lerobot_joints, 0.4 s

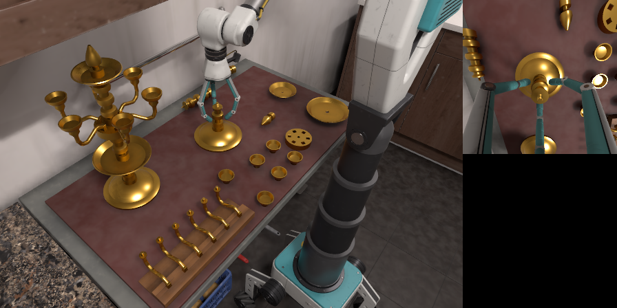R joints 92 8 -116 109 83 -65 -46, 434 109 105, 0 0 -100, -85 52 0, 47, tips 0 -30 199, 25 14 199, -26 15 199. Torso joints 532. Base. Camera -207 698 791, 50 -51 -70, -71 -70 1
{"j1.pos": 91.6, "j2.pos": 7.8, "j3.pos": -115.7, "j4.pos": 109.2, "j5.pos": 82.7, "j6.pos": -65.3, "j7.pos": -46.1, "grip.pos": 27, "thumb_x.pos": 0.0, "thumb_y.pos": -30.3, "thumb_z.pos": 199.0, "index_x.pos": 25.5, "index_y.pos": 14.4, "index_z.pos": 199.4, "middle_x.pos": -26.3, "middle_y.pos": 14.8, "middle_z.pos": 199.3, "t1.pos": 532.3, "forward.pos": 0.0, "left.pos": 0.0, "turn_left.pos": 0.0}

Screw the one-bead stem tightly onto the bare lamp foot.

{"j1.pos": 93.6, "j2.pos": 6.5, "j3.pos": -118.1, "j4.pos": 108.9, "j5.pos": 84.2, "j6.pos": -62.8, "j7.pos": -107.9, "grip.pos": 27, "thumb_x.pos": 0.0, "thumb_y.pos": -30.3, "thumb_z.pos": 199.0, "index_x.pos": 25.3, "index_y.pos": 13.8, "index_z.pos": 199.2, "middle_x.pos": -26.0, "middle_y.pos": 14.6, "middle_z.pos": 199.4, "t1.pos": 534.5, "forward.pos": 0.0, "left.pos": 0.0, "turn_left.pos": 0.0}
